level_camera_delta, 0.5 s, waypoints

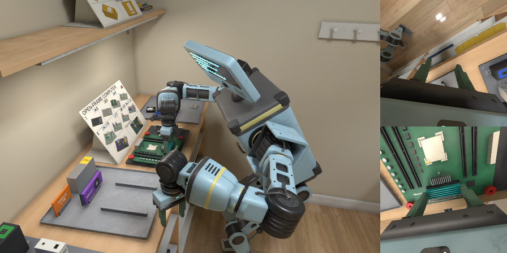R -92 729 1086, 0 100 0, 21 0 98, 79. L -44 674 591, 0 100 0, -82 -1 -57, 58. Base. Camera 786, 1 50 87, 100 -2 0

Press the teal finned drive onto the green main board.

R499504500500500500490 L500500500 B500500500
